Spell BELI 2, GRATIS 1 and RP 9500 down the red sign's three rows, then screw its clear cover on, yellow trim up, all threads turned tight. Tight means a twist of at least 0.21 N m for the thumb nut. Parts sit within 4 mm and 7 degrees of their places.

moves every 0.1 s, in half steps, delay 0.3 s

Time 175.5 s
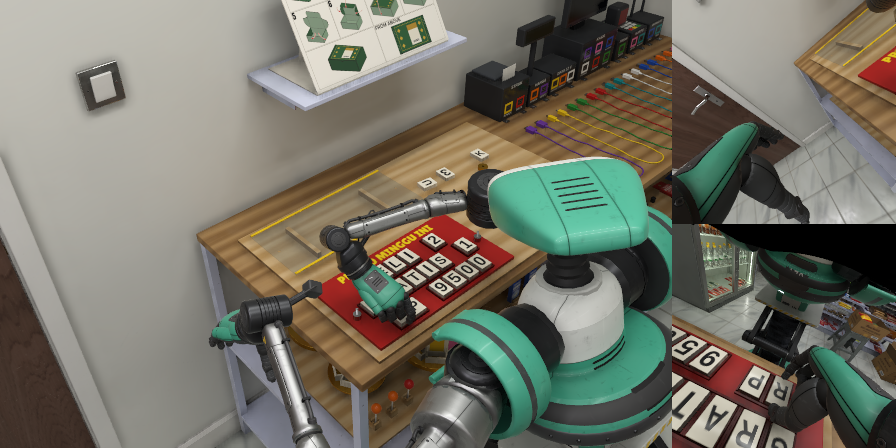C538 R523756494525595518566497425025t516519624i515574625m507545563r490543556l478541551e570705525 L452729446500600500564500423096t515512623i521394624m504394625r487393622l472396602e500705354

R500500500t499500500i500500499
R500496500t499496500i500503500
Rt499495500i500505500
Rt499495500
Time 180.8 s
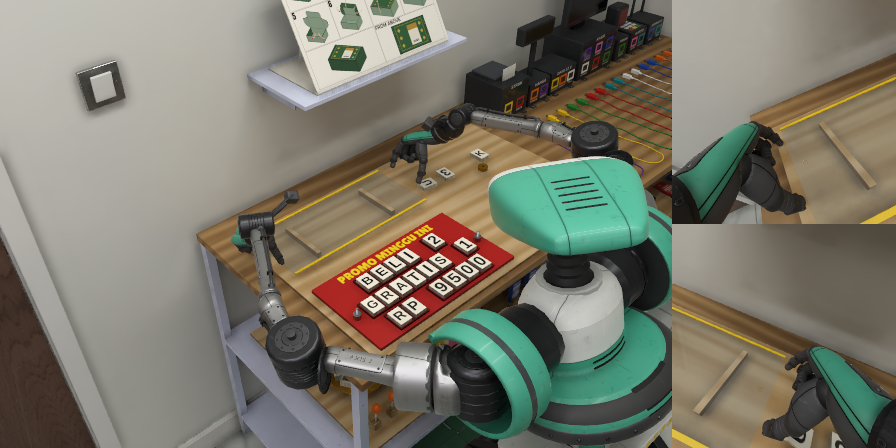C538 R535750616472594479436498576055t515499624i515594625m506543574r490540566l479539559e630697555 L449751546525594523564502423054t515500625i515406625m506456574r490460566l478461560e475714435

hold
hold
hold
hold
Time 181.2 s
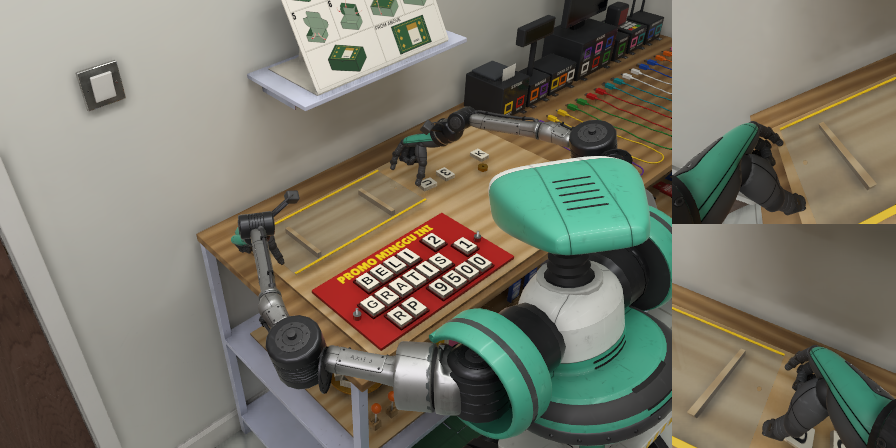C538 R535752616472594480436498577055t515499624i515594625m506543574r490540566l479539559e630697555 L449751546525594523564502423054t515500625i515406625m506456574r490460566l478461560e475714435

hold
hold
R502498499
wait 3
R499504498 L497504499
R499512498 L496510500
R499520498 L496516500
R500526500 L496520500
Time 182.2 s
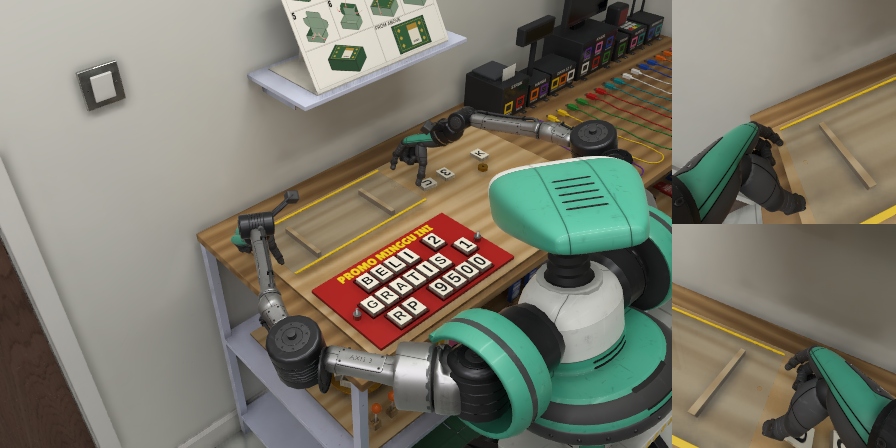C538 R535751616472594480436498577055t515499624i515594625m506543574r490540566l479539559e630697555 L449751546525594523564502423054t515500625i515406625m506456574r490460566l478461560e475714435

R502526499 L497522499
R502522499 L500520500
R500514500 L502514499
R500510500 L502508499
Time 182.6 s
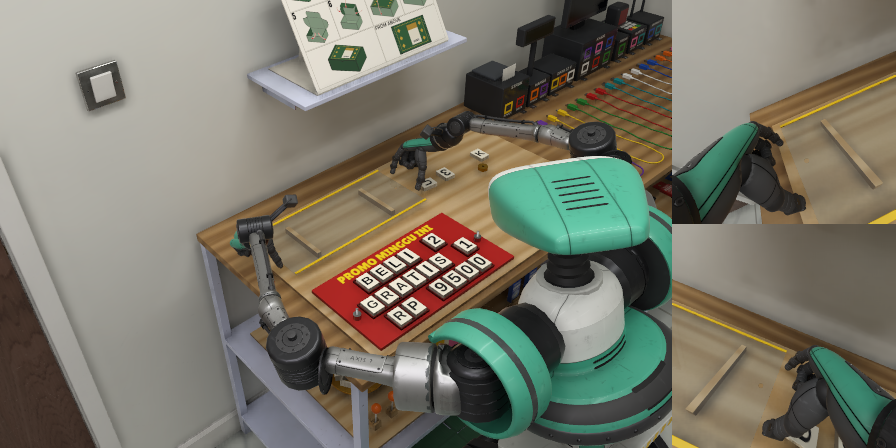C538 R535756616473594480436498577055t515499624i515594625m506543574r490540566l479539559e630699555 L447754546525594523564502423054t515500625i515406625m506456574r490460566l478461560e476716435

R498504496 L503504501
R496500495 L504502503
R493498494 L507500506
R493500494 L507498506
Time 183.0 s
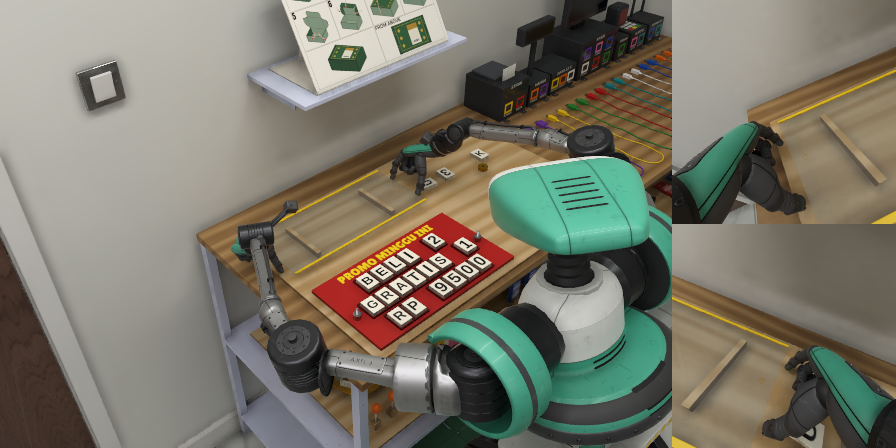C538 R535759616473594480436498577055t515499624i515594625m506543574r490540566l479539559e629700555 L448757546525594523564502423054t515500625i515406625m506456574r490460566l478461560e476717435

R495500494 L507498506
R495498494 L509498505
R492498493 L510498507
R492498493t502501500i501500500 L510498507
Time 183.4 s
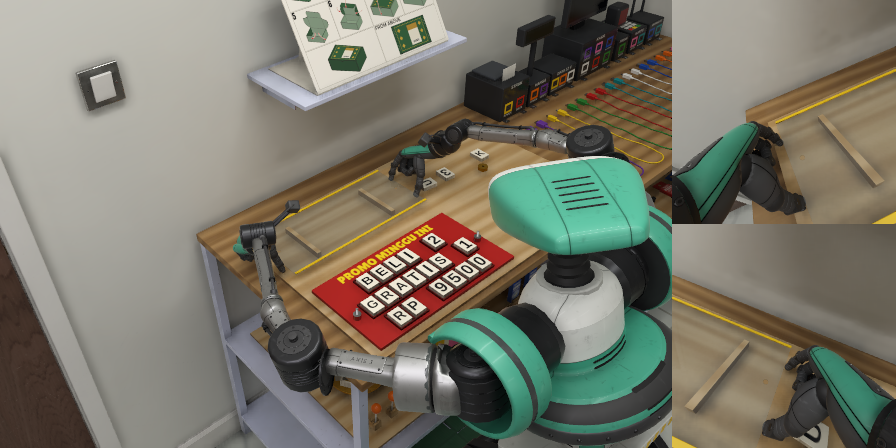C538 R534759615472594480436498577055t514499624i515594625m506543574r490540566l479539559e629700555 L449757547525594523564502423054t515500625i515406625m506456574r490460566l478461560e476717436

R492498493 Lt502501500
Rt505501501i503499501
Lt504501500i503501501
Rt506500501
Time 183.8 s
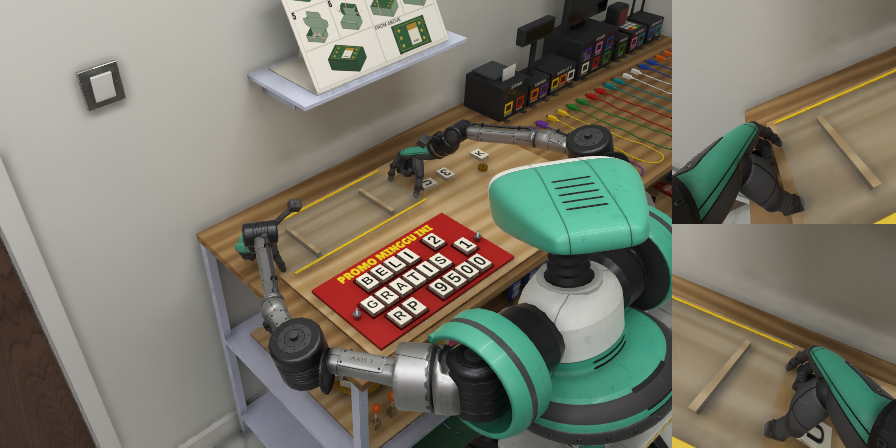C538 R533759615473594480436498577055t512499624i513595625m506543574r490540566l479539559e629700555 L449757548525594523564502423054t513500625i513405625m506456574r490460566l478461560e476717436

Rt506500500i503499500 L509498505t505501500
R493494494t504503501i502497501 L509494505i504501501
R495488494498498501500t503509501i502492501m500500498r500500498l500500498 L509488505t506500500
R498474490t503514501i502487501m500500497r500500497l501500497 L512474501
R503460483m500500497 L519460493t505499500i503500500
R520454462t503508500m500500497r500500497l501501497 L534452473502500499500t502494501i501505501m500500499r500500499l501500499
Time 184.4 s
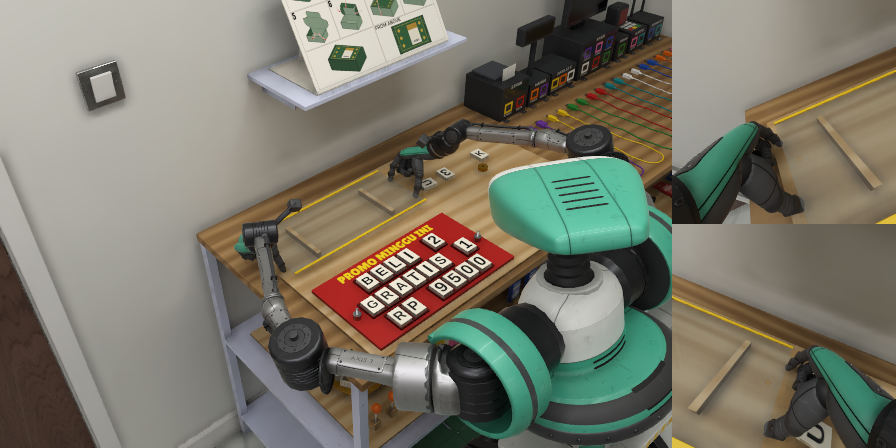C538 R533759615473594480437498577054t512499624i513594626m506543574r490540566l479539559e629699555 L449757548525594523564502423055t513501624i514406626m506456574r490460566l478461560e476717436

R535458442t503501500i502498500m500500497r500500497e566464491 L550456452t502490501i501509501m500500497r500500497l501500497
R549472424t503497500i502501500m500500497l500500498e583466483 L563470437t503493501i501507501e481486427
R556486416t503495500i502503500m500500497r500501497l500500498 L569484430t504496500i502504500m500500497r500500497e487488420
R558492416t503495500i502504500r499501499l500501499e593504477 L572490427t504500500i502500500m500500497r500500497l500500498e492492422
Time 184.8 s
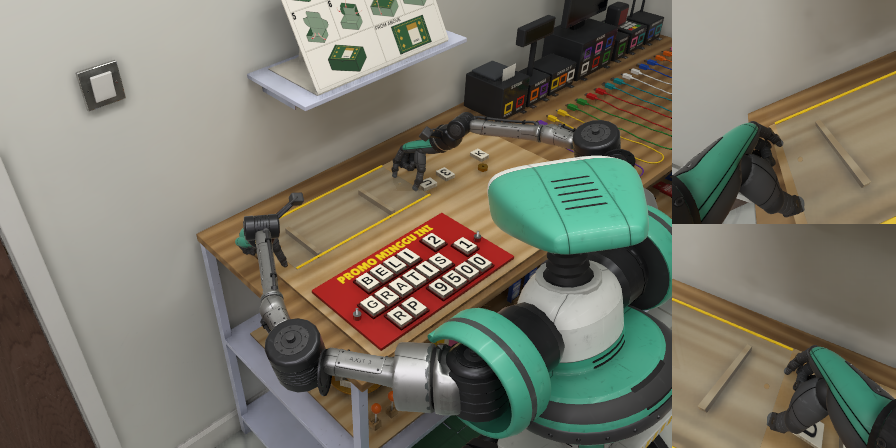C538 R537752610473594480437498577040t512510625i513586626m506544570r490540562l479539556e638694554 L453750543525594523565502424053t512499624i514407626m506456574r490460566l479461559e474714428

R560498415t503495500i502504500m500501500l500501500e589524474 L573496424t504501500i502499500m500500497r500499498l500499498e497496422
R560500415t503495500i502504500m500500502r500500502l500500502 L574498426i502499500l500499499
R558498416t503495500m500500503r500500503 L572496427t504501500i502499500m500500501r500499501l500499501
R560498415i502503500l500499502 L573496424t504502500
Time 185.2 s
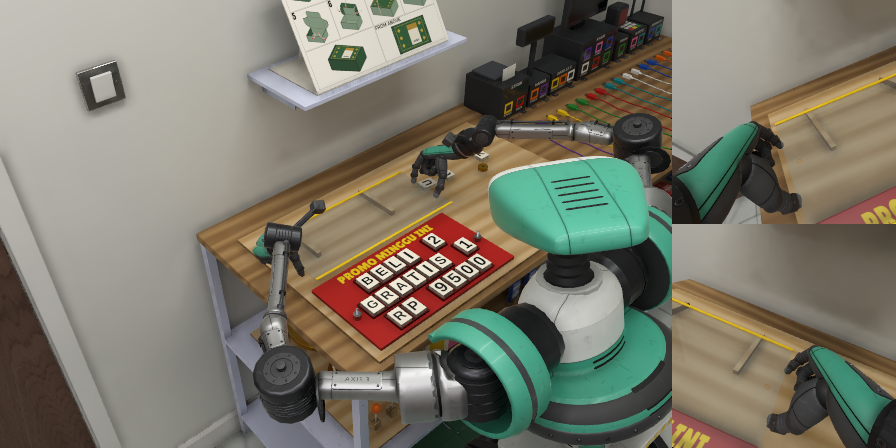C538 R549749595472594480437498578044t512507625i513588626m507544567r490541559l479540554e658694549 L466747528524594524565503424049t511497624i513409626m506456570r490460562l479461556e472713411

R560498415t504496500m500500502r500500502l500500502 L573496424i502499500m500500502r500500502l500500502
R559498417t504496500m500500502r500500502 L571498425m500500502
R556498421i503503500 L566498429
R547500431l501500501 L559498442r500500501
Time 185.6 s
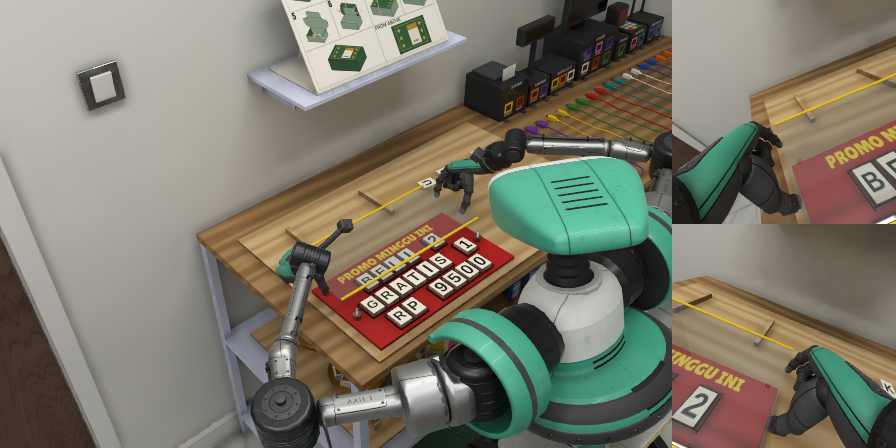C538 R563749578472594480437497578047t511505625i512590625m506544570r490541562l478540556e675702540 L480747512524594524565503424050t511498624i513408625m506456570r490459562l479460556e473712395

R536502445m500500501 L550500455m500500501l501501501
R522502463 L535502471
R511502475r500499501e510516484 L523502483
R504502485e503514492 Lr500500501
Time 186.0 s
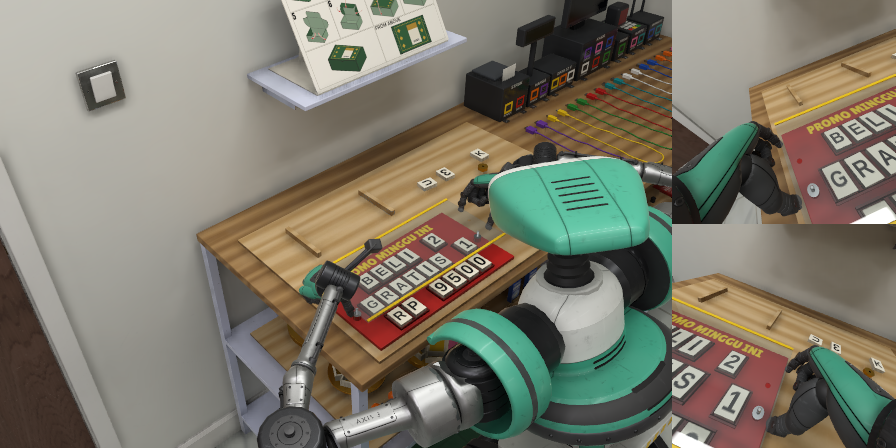C538 R575749564472594481437497578049t511504625i512591625m506544572r490541564l479540558e687711529 L491747497524594524565503424051t510498624i513408625m506456572r490459564l478460557e477710383

L509500500
hold
Rm500500501
hold
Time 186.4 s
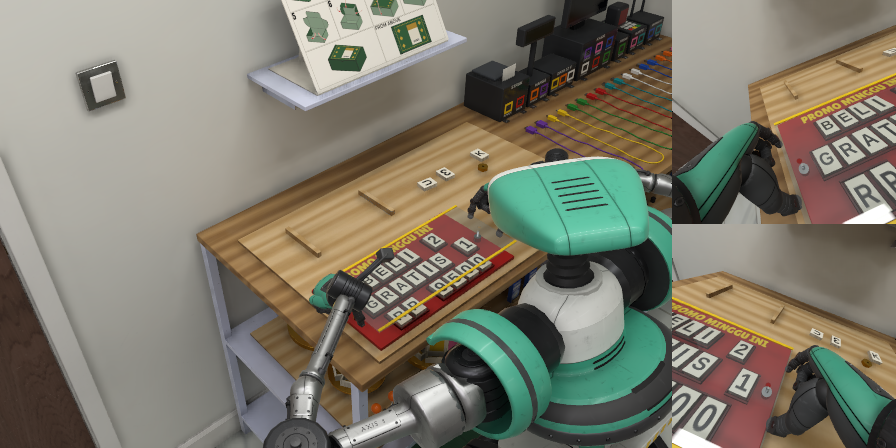C538 R578750560472594480437498578049t511504625i512591625m506544572r490540565l479540558e688714526 L494748494524594523565502424051t510498624i512408625m506456572r490459564l479461558e478709381

hold
R496500495 L508502503
R495502498500496500500 L508506503502502499500
R496506500 L509510505
R496508500 L509512505
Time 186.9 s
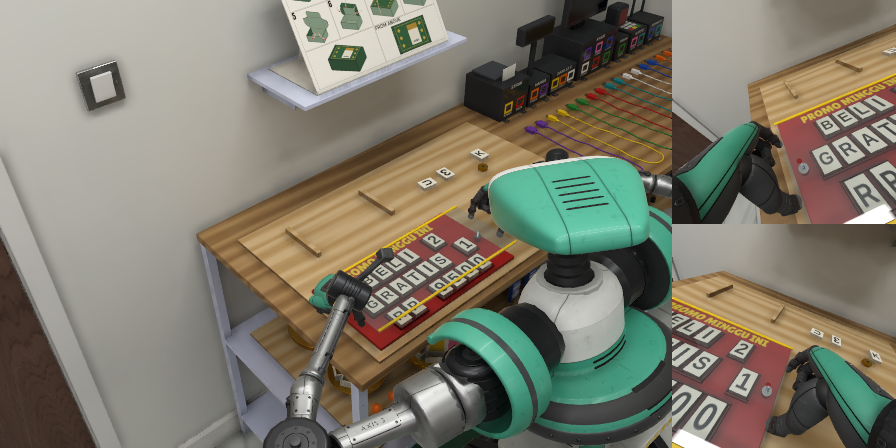C538 R578750560472594480437498577049t511504625i512591625m506544573r490540565l479540558e688714526 L494748494524594523565502424051t510498624i512408625m506456572r490459565l479461558e478709381

R495508498501498502500 L509512505
R496510495 L508510503
R497508495 L508508503
R497506495 L506506504
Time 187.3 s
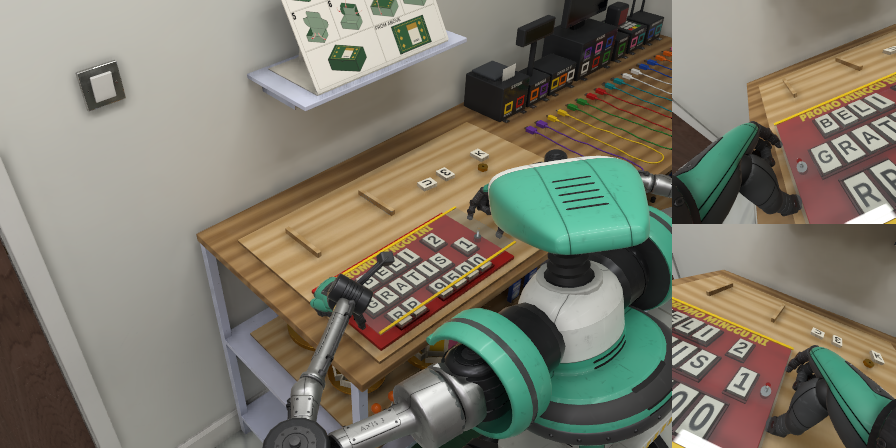C538 R577752561473594480436498577049t511503625i512591625m506544573r490540565l479540558e688714526 L495751494525594523565502424051t511498624i512408625m506456572r490459565l479461558e478710381

R496506495 L506504504
R496508495 L507506501
R496508495 L507508501
R497510493 L508508503
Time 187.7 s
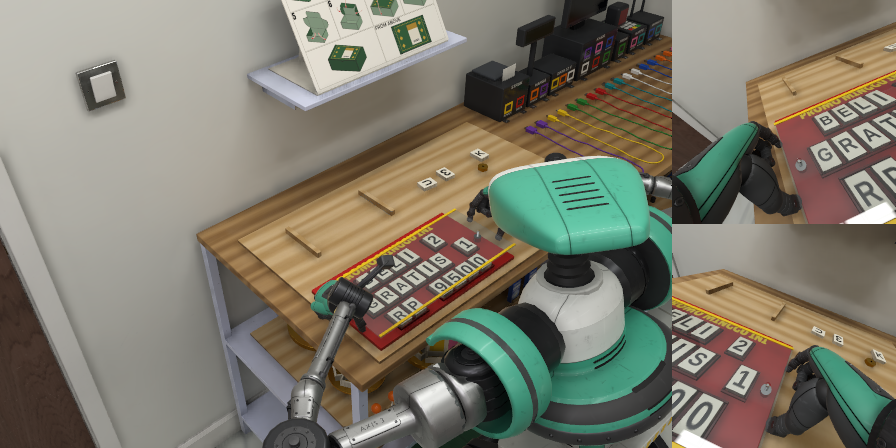C538 R577754561472594480436497577049t511503625i512591625m506544573r490540565l479540558e688714526 L495753494524594523565502424051t511498624i512408625m506456572r490459565l479461558e478710381

R497510495 L508508503
R496510495 L508508503
R496508495 L508508503
L506506504
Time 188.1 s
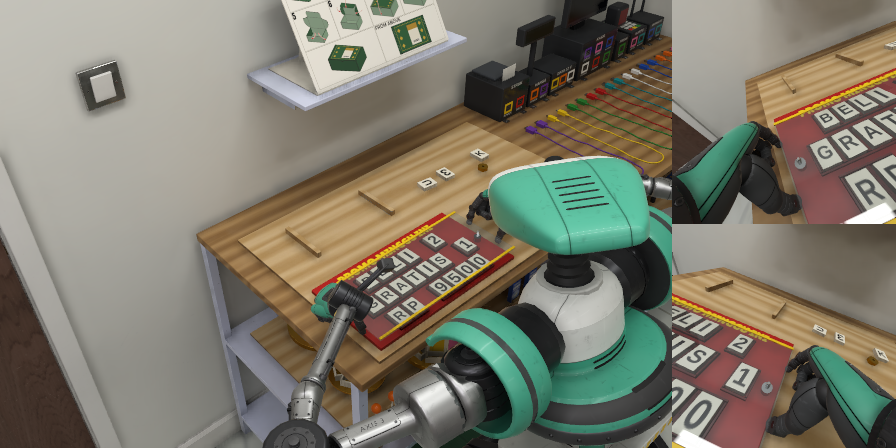C538 R577756561472594480436497577049t511503625i512591625m506544573r490540565l479540558e688714526 L495755494524594523565502424051t511498624i512408625m506456572r490459565l479461558e478711381

R497504495
L508504503
hold
hold
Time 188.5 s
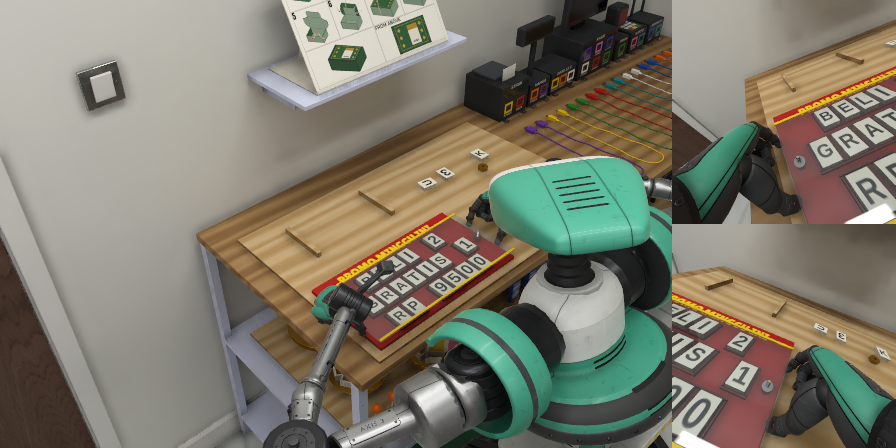C538 R577757561472594480436497577049t512503625i513591625m506544573r490540565l479540558e688714526 L495756494525594523565502424051t511498624i512408625m506456572r490459565l479461558e478711381

R501504497 L504504498
R505504502 L498504496
R509504505 L495502494
R510502507 L491502491
R510500507l500499501 L491500491m500500501
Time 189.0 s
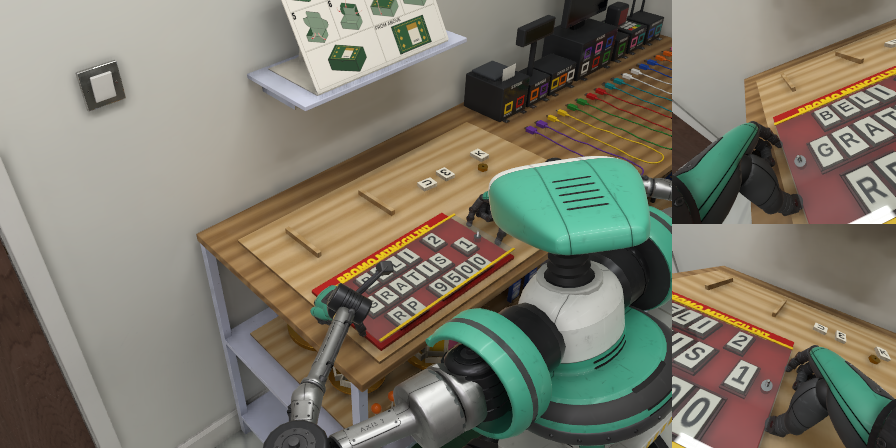C538 R578757562472594479436498576049t514503625i514592625m506544573r490540565l479540558e688714526 L494756494525594523565502424051t514498624i514408625m506456572r490459565l479461558e479711380

R507498506t500498499i500502500m500500501r500500501 L495498494t500502500i500498500m500500502r500500501l500500501
R504492503l500500501 L496490497
R503482501i500501500l500500501 L497482499
R507464501500498500500 L496468495
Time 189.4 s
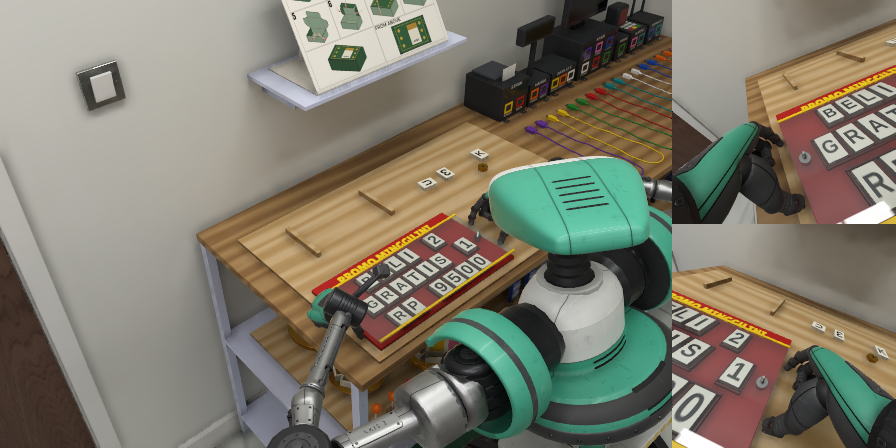C538 R580757563472594480435497576053t515501625i515593625m506544573r490540565l479539559e689715524 L493756492525594523564502423052t515499624i515407625m506456573r490459565l479461558e480710378

R516450506501496497500t500504500i500497500 L490456487499500503500t500496500i500503500
R537448518504490494500t500510500i500492500 L475448470496500506500t500490500i500508500
R559452532507484492500t500514500i500488500 L460448452493500508500t500487500i500512500
R584468543510478489500t500513500i500488500 L445454435489500510500t500487500i500512500
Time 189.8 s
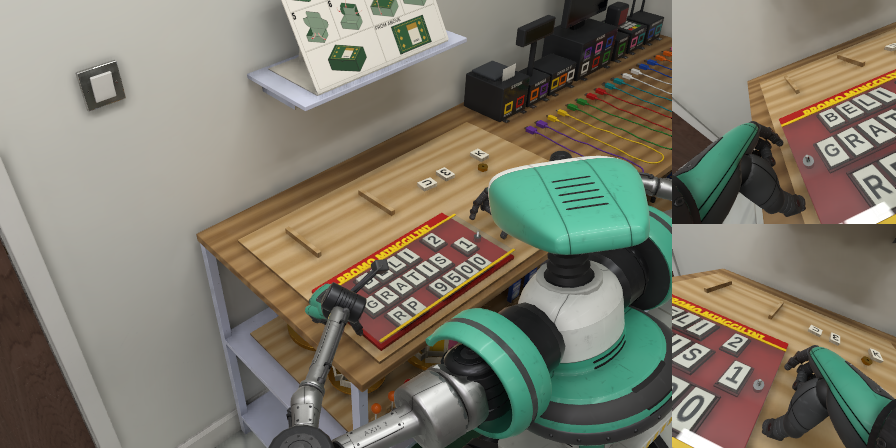C538 R582751564473594480434498575053t515500624i515594625m506544574r490540566l479539559e690715524 L491750491524594523564502423054t515500624i515406625m506456574r490459566l479461559e480708376

R601486550514474487500t500512500i500488500 L434458425488500512500t500489500i500512500
R607496554514472487500t500501500i500498500 L430460420486500513500t500495500i500505500e542490447
R607500554516470486500t500505500i500494500m500500499r500500499l500500499 L430460420486500513500t501482497i502518497m500500497r500500498l500500498e541496455
R607500554516470486500t500501500m500500501r500500501l501500500 L430462420488500512500t500499500i500502500m500500501r499500500l500500501e538502463
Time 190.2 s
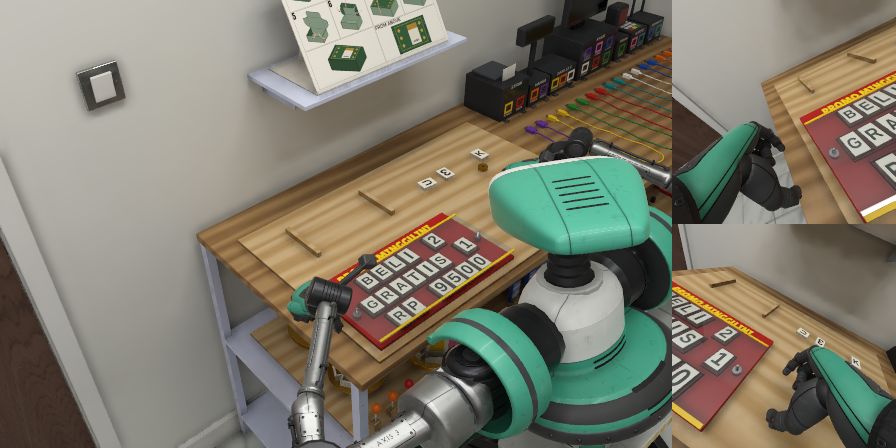C538 R599744573483597484424498565031t515515624i515580626m506544574r490540566l479539559e693718518 L480740478517597517564502423032t515485624i515420625m506456574r490459566l479461559e488704366

R606502552516472488500t500503500 L430464420486500513500t501494499i501509499m501500500l500499500e534498469
R594512546515476491500t500502500i500496500m500500501r500500501 L437470426488500512500t500507501i499494501m500500502l500500501e530496475
R580526540514480491500t500509499i500491498m500500497r500501498l500500498 L445478435489500510500t500504501r500500501e524498480
R556534531510484493500t500501500i500499500m500500499r500500499l499500500 L453484447491500509500
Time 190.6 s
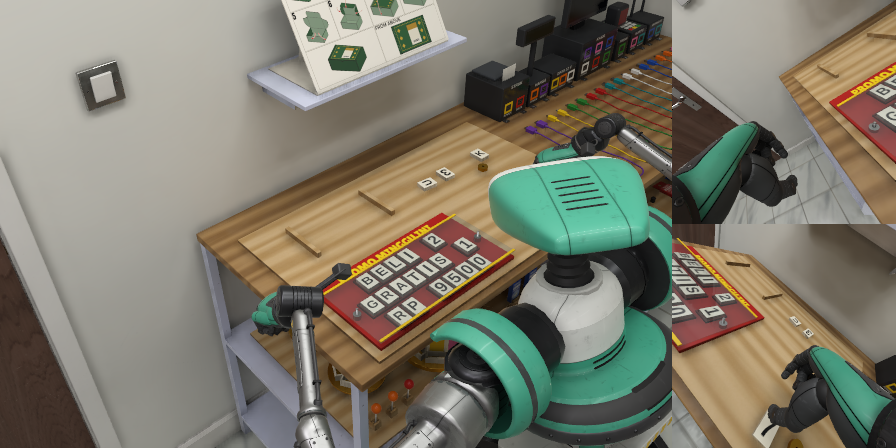C538 R622744584495600492412499547025t515518624i515574626m506544574r490540566l479539559e694721515 L465732460508599508564501423020t515477624i516429625m506457574r490460565l479461559e496703357

R535538519506490495500i500503500l500500501 L463492458493500508500
R519532509505494496500m500500502r500500501l500500501 L476498472494500505500
R508522503 L486498484
L494500492
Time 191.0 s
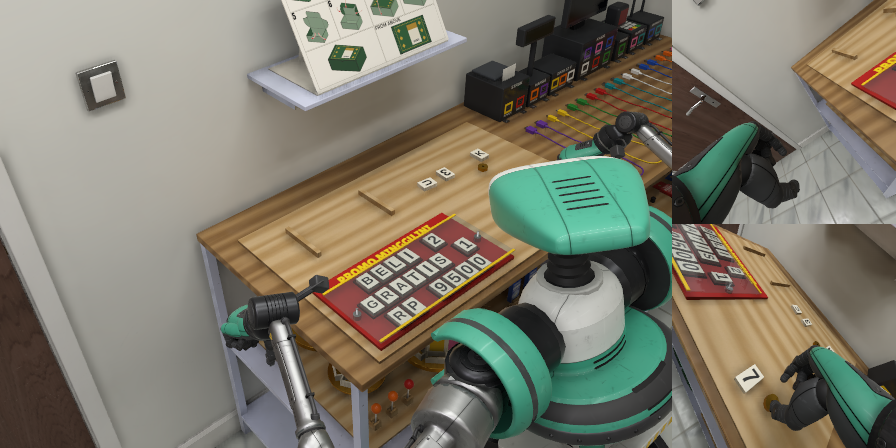C538 R635750591499600499407500536021t515522624i515571625m506543573r490540565l478539559e695722513 L454729448501600502564500423025t515481624i515426625m506456575r490460566l478461560e501703353

R500504500
L500500500
hold
hold
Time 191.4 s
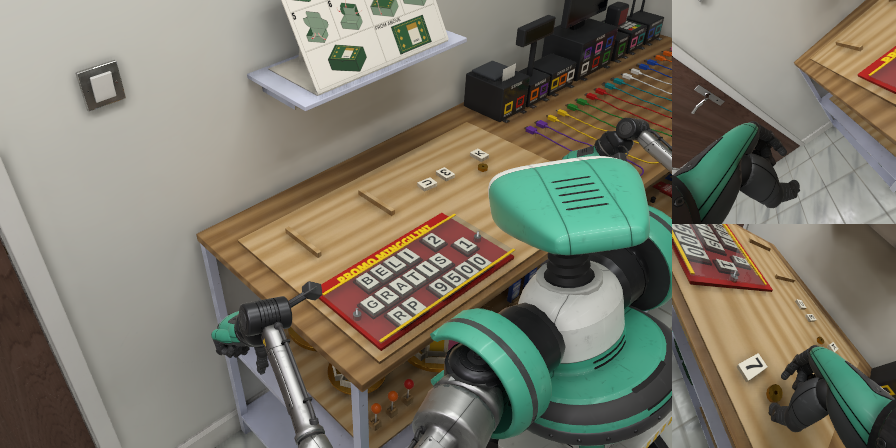C538 R636753592500600500406500535024t515520624i515574625m507543575r490540566l479539559e695722513 L452729445500600500564500423025t515481625i515426625m506456575r490460566l478461560e502703352

hold
R501500502501486502500i500499500
R499504503501470502500
R499512503500468500500
R499520503500474500500e490500520
R501522502500484500500e493504512
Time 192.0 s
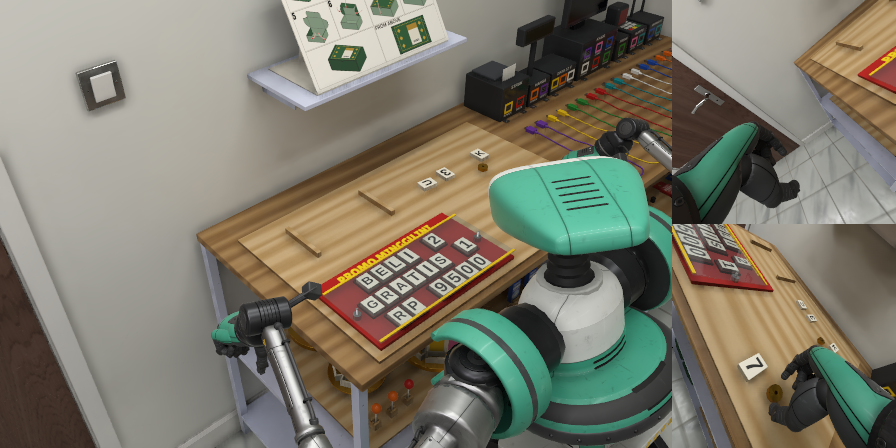C538 R636754592500600500404500528024t515520624i515574625m507543575r490540566l479539559e694721514 L452729445500600500564500423025t515481625i515426625m506456575r490460566l478461560e501703353

R500520500t500502500i500498500e499498503
R500512500t500508500i500492500e500500500
R500508500t500511500i500489500e500502500
Rt500504499i500496499m500500499
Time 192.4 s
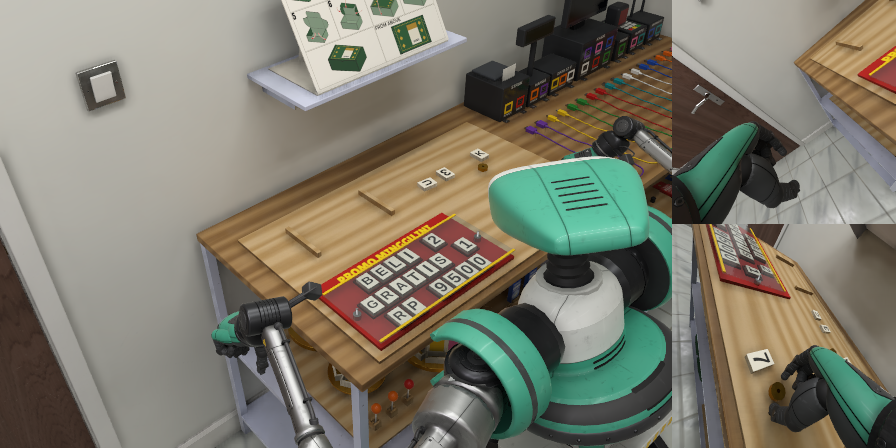C538 R636758593500600500401500512023t515520624i515573625m507543575r490540566l479539559e693721517 L452728445500600500564500423025t515481625i515426625m506456575r490460566l478461560e501703353

Rt500510498i501491498m500500497r500500498l500500498
Rt501516496i502487496r500500497l501500497
Rt501517496i502486496m500500497 L500498500
R500500500t502518495i502487496m500500497r500500497l501501497
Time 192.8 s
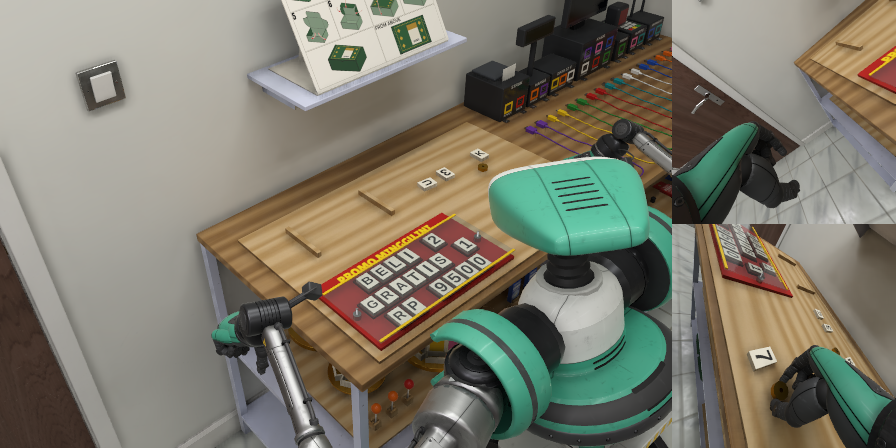C538 R636759592500600500401500512013t515526624i515565625m507543574r490540566l479539559e693721517 L453729445500600500564500423025t515481625i515426625m506456575r490460566l478461560e501703353

R500492500i502486496m500500497r500500497
R499482498m500500497l500500498
R494464496m500500497r500500497l500500498
R487448491500498500500m500500497l500500498
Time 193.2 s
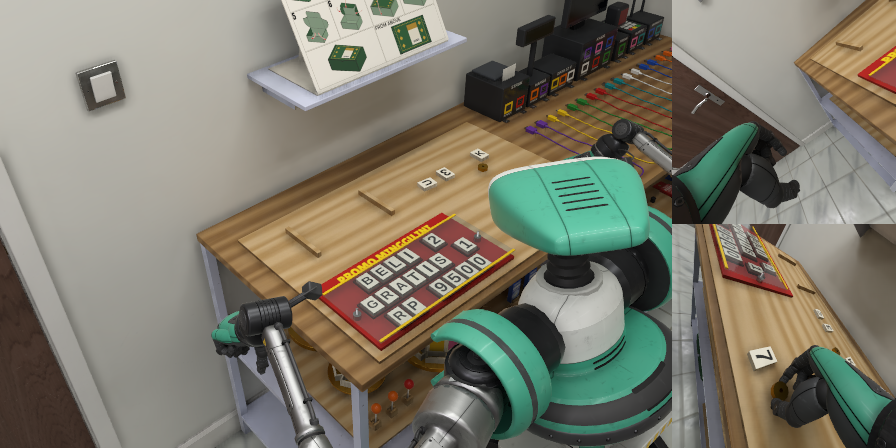C538 R636759592500600500401500512011t515528624i516564625m507544571r490540563l479539556e693721517 L453728445500600500564500423025t515481625i515426625m506456575r490460566l478461560e501703353

R467440476500496500500
R444442460500496500500t501515496i502484495m500500497r499501498l500501498
R421462444500494500500e497502504
R404482432498492501500e496500506
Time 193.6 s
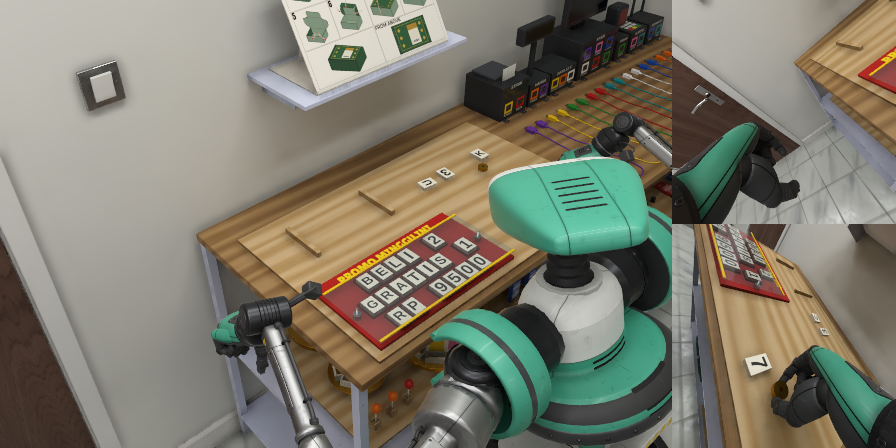C538 R635752592500600500401500512010t516529624i516564625m507544567r491540559l479540554e693720518 L452728445500600500564500423025t515481625i515426625m506456575r490460566l478461560e501703353

R397492427498490501500m500501498r500501499l500501499e494494511
R395498426500490500500e492488517
R395500426500492500500e486482526
R394500424498492501500i502485495r500501499
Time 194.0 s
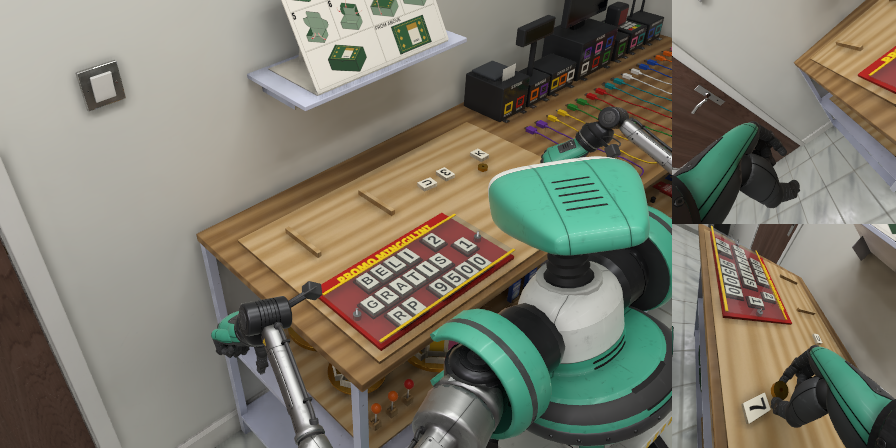C538 R616744579500600500400500507010t515529624i516564625m507544564r490541557l478541552e692719519 L452728445500600500564500423025t515481625i515426625m506456575r490460566l478461560e501703353

R394500424499492503500
R393498426499492503500
R393498426499492503500
R394498424500490500500
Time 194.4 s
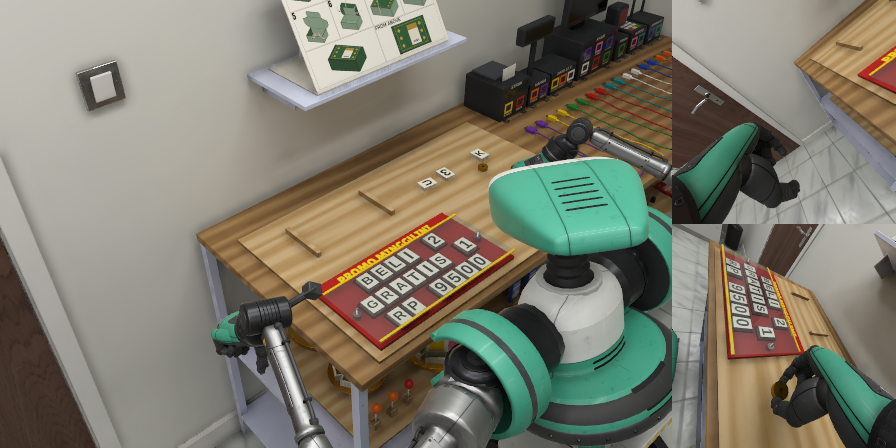C538 R594744562501600500400501500011t515529624i516564625m507545563r490542556l478542551e688713526 L452728445500600500564500423025t515481625i515426625m506456575r490460566l478461560e501703353

R392498425501490502500e428438558
R392500425499492503500e414430556
R393498426499492503500
R393500426500492500500
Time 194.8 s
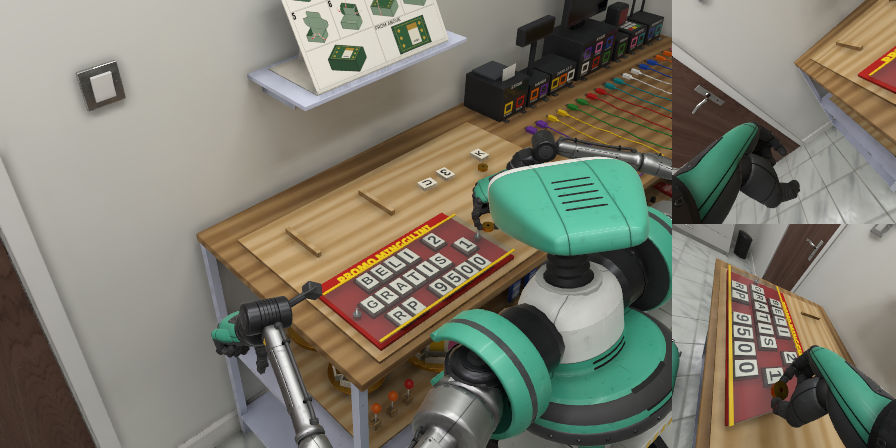C538 R571744546501600500400501493011t515529624i515564625m507545563r490542556l478542551e676701539 L452728445500600500564500423025t515481625i515426625m506456575r490460566l478461560e501703353

R391498427501492502500
R392500425499492503500e371446523
R392498425499492503500e370450510
R392498425501492502500e369460499
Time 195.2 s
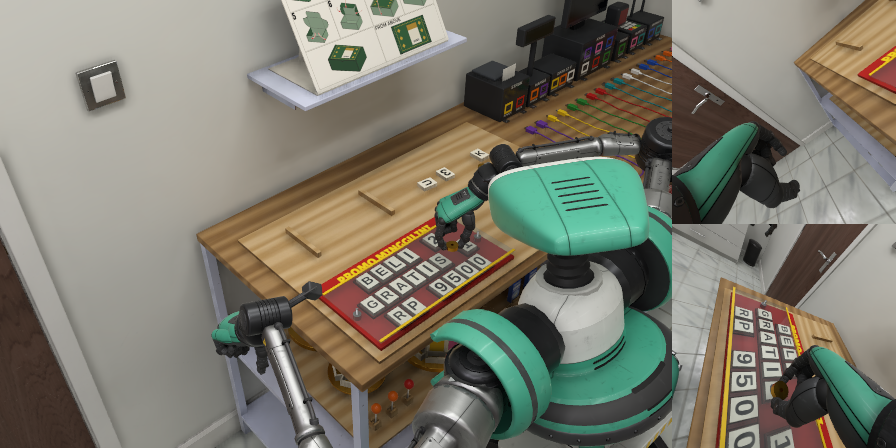C538 R549744530501600500401501487011t515529624i515564625m507545563r490542556l478542551e652687549 L452728445500600500564500423025t515481625i515426625m506456575r490460566l478461560e501703353

R392498425501492502500e369472488
R393498426499492503500e376484481
R402500433499492503500e388490473
R416504442501494502500e408498472
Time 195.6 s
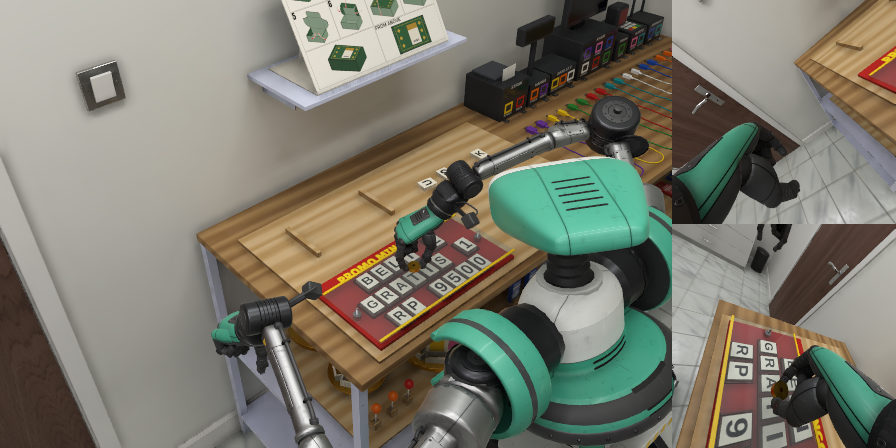C538 R526744514501600500402501481011t515529624i515564625m507545563r490542556l478542551e624678550 L452728445500600500564500423025t515481625i515426625m506456575r490460566l478461560e501703353

R432506454502494504500e426502473
R449514466
R467514480499498503500
R482512491
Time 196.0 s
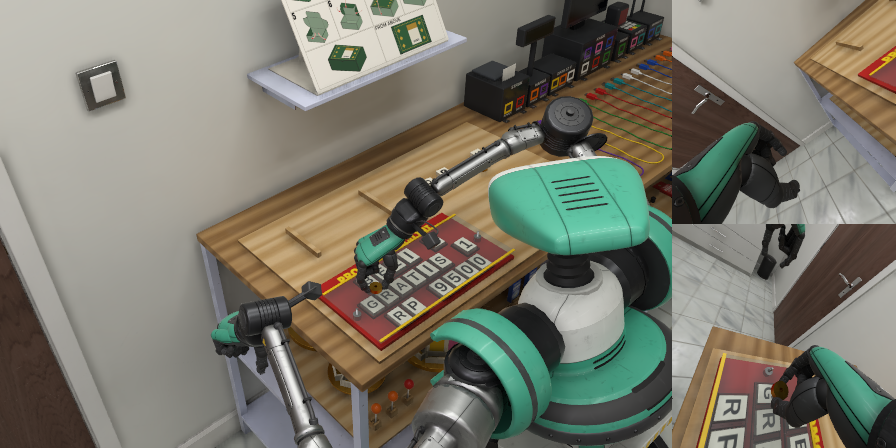C538 R507745500501600500403501475011t515529624i515564625m507545563r490542556l478542551e603678544 L452729445500600500564500423025t515481625i515426625m506456575r490460566l478461560e501703353

hold
R498504501
hold
R500500500
